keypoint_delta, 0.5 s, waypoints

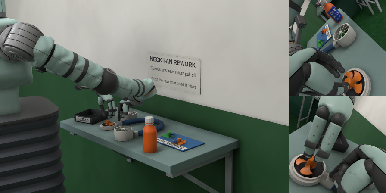R -129 553 1831, -37 93 -2, -43 -15 89, 0, tips 18 37 68, 15 38 104, 5 37 62. L -178 527 1812, 2 100 -1, -77 2 64, 18, tips 13 -24 104, 20 -55 105, 5 -55 105. Base. Camera 585, -1 24 97, 100 4 0

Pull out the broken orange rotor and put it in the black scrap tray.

R501511499500499498500500498t500500500i498508502m500500500 L503505502504499497497499503t500500500i499500500m500500500 B500500500
